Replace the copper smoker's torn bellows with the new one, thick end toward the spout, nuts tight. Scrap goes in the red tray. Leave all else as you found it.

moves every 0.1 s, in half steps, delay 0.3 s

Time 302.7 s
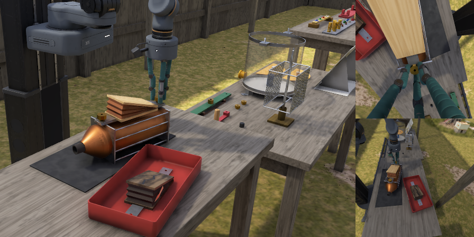C524 R497624566500600500405500531025e477497580

R500500500500608500500
R500500500500610500500
R500500500499608502500
R500500500499608502500
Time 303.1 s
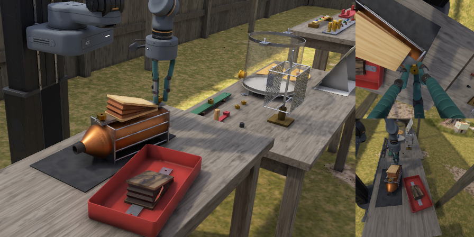C524 R497624566500600500451500587025e478497582

R500500500500610500500
R500500500500610500500
R500500500499608502500
R500500500499608502500
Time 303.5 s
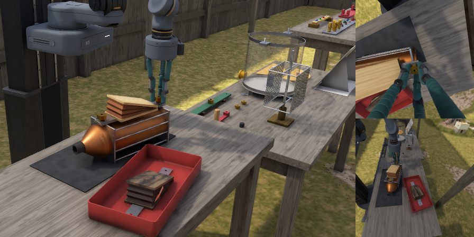C524 R497624566500600500531500595025e479498584

R502500501500608500500
R502500501500608500500
R502500501500610500500
R502500501500608500500
